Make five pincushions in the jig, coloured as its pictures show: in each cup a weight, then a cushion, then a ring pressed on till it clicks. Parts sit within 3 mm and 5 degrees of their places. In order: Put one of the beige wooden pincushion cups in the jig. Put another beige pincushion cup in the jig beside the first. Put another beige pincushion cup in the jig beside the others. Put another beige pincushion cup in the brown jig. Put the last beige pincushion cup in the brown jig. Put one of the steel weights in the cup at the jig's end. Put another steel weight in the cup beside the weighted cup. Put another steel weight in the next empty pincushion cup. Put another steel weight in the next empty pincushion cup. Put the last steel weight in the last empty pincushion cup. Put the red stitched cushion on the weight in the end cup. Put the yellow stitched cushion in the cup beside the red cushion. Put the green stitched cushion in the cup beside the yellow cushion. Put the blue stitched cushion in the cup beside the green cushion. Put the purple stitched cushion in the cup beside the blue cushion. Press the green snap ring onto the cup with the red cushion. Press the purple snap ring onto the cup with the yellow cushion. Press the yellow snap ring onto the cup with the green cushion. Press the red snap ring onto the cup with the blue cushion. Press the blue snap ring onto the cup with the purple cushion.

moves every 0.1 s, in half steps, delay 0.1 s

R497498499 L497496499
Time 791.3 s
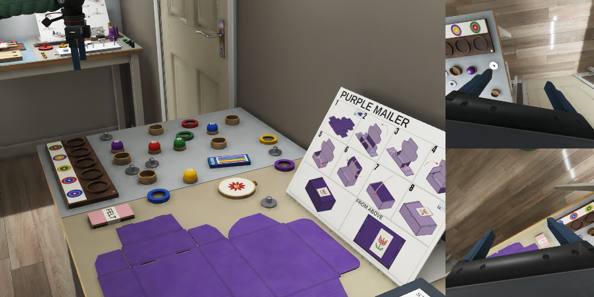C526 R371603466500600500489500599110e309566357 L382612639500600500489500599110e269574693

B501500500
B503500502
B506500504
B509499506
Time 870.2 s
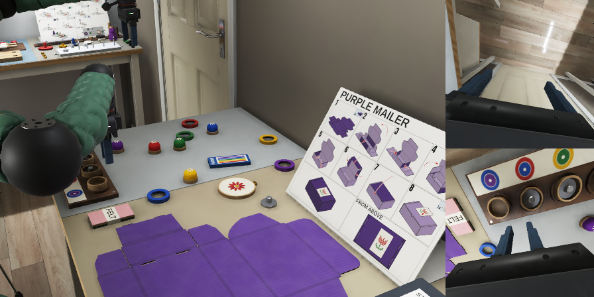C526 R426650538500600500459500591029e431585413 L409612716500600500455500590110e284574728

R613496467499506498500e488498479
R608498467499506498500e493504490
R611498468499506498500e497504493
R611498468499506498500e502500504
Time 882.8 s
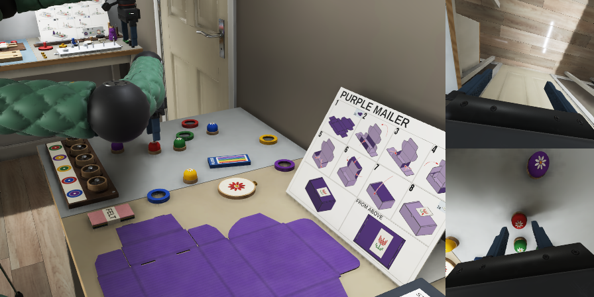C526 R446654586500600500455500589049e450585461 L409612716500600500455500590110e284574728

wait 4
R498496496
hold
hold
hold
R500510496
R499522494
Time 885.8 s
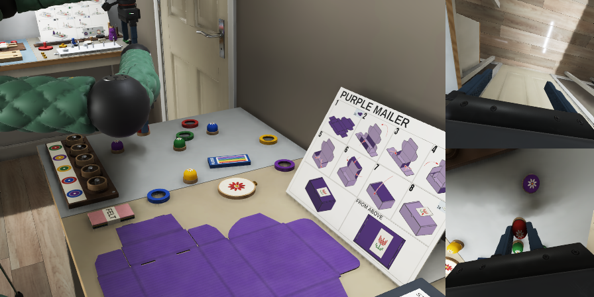C526 R436648587500600500455500589028e450582462 L409612716500600500455500590110e284574728

R393496512
R391498511e507502552
R391498511e506500559
R389498512e505502564
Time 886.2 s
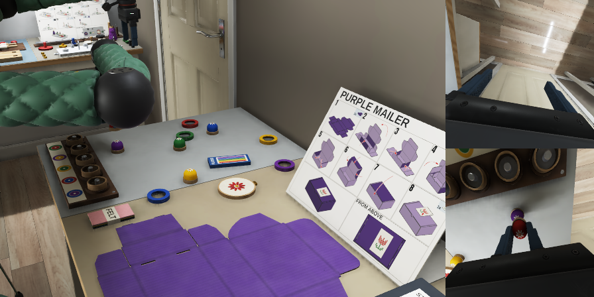C526 R417646590500600500455501589028e452581470 L409612716500600500455500590110e284574728

R390500514e504508571
R394500514e502508574
R412508510e500512566
R438518505
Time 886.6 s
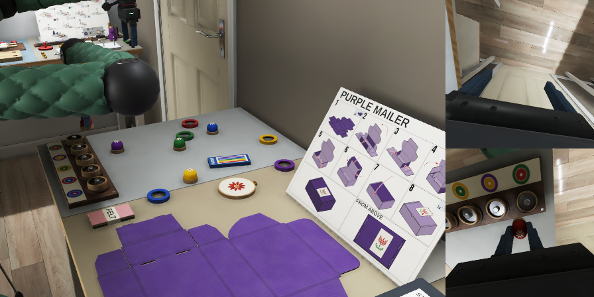C526 R391646594500600500455501589028e452580485 L409612716500600500455500590110e284574728

R465516501
R484518499
R497508499
R499502498
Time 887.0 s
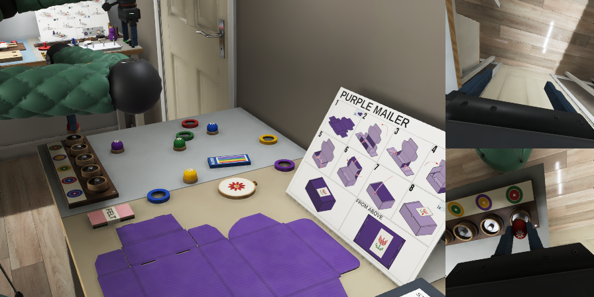C526 R383650595500600500455500589028e452583491 L410612716500600500455500590110e285574728

R499500498
hold
hold
hold
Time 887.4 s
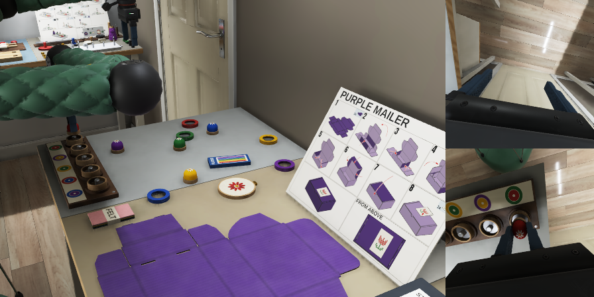C526 R383651595500600500455500589028e452583491 L409612716500600500455500590110e284574728

R498504496
R496510497
R496516497
R499518498
R501518497
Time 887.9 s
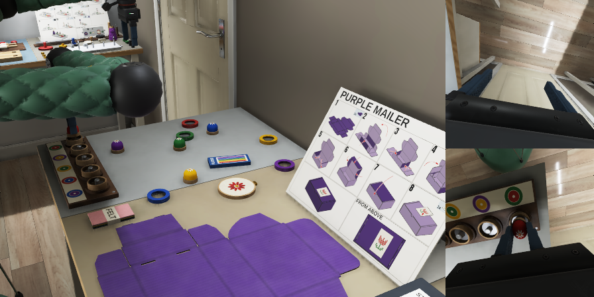C526 R382654595500600500455500589028e452585492 L409612716500600500455500590110e284574728

R501516497
R499518498
R499520498
hold
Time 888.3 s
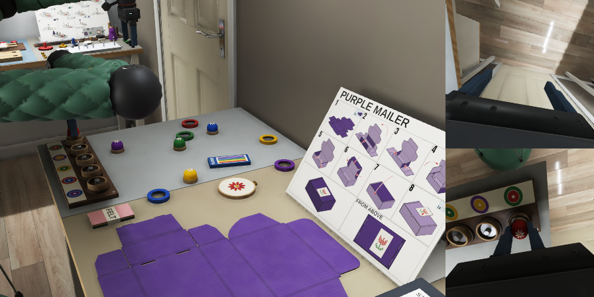C526 R382655595500600500455500589031e452586492 L409612716500600500455500590110e285574728

R499500498502500499500
hold
hold
hold
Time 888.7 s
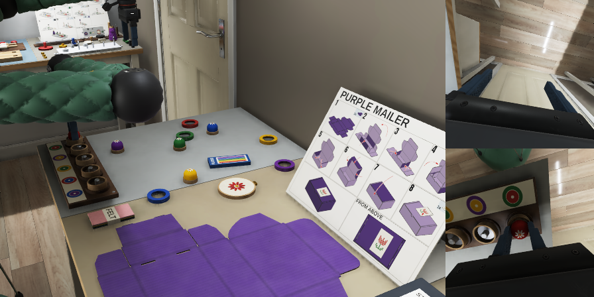C526 R383658595500600500455500589034e452588492 L410612716500600500455500590110e285574728

R501498497500500500515
hold
hold
hold
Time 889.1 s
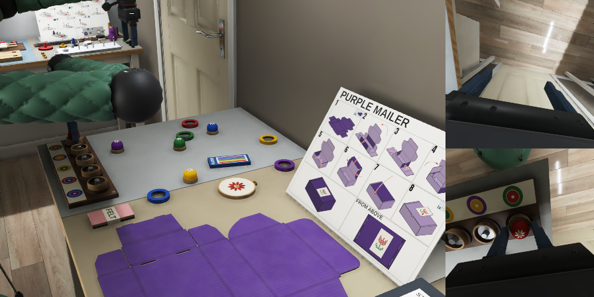C526 R383658595500600500455500589048e452588491 L409612716500600500455500590110e285574728

R498492496
R498478496
R504460494
R516442488
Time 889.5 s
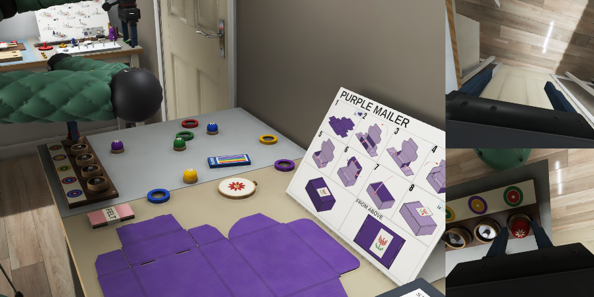C526 R383656595500600500455500589049e452587491 L410612716500600500455500590110e285574728

R536438477e500464453
R562450462
R583466450
R593482444
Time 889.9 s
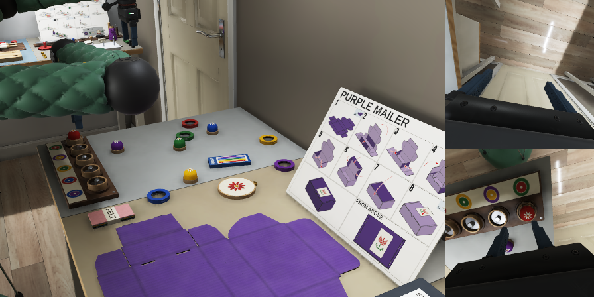C526 R390645590500600500455500589049e452580481 L409612716500600500455500590110e285574728

R595494443
R594498445e486504409
R596498445e484502413
R596496445e482504418
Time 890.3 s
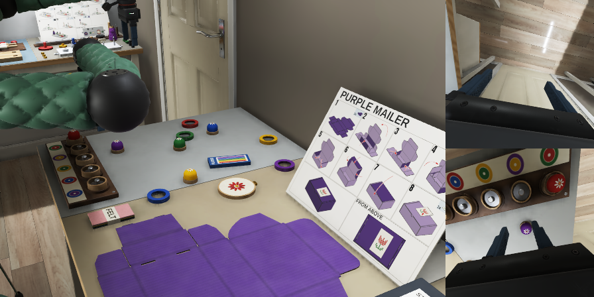C526 R410643579500600500455500589049e450580460 L410612716500600500455500590110e284574728

R593498444e480508430
R595498443e480506432
R595496443
R596498445
